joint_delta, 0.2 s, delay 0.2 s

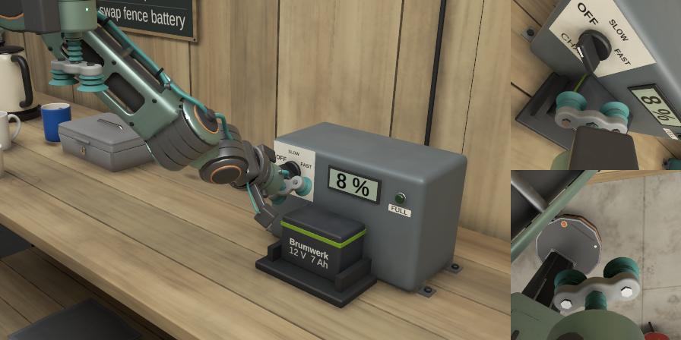R joints 151 -9 60 77 63 -67 125, 455 57 371, 0 0 -100, 79 -61 0, 40. L joints 123 -14 1 84 39 -1 79, 721 302 140, 60 59 -55, 80 -37 48, 40. Torso joints 670. Camera 621 -578 510, 4 93 -35, 100 -4 1

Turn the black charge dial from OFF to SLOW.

R501500499499500499499500 L423515577533786729773500
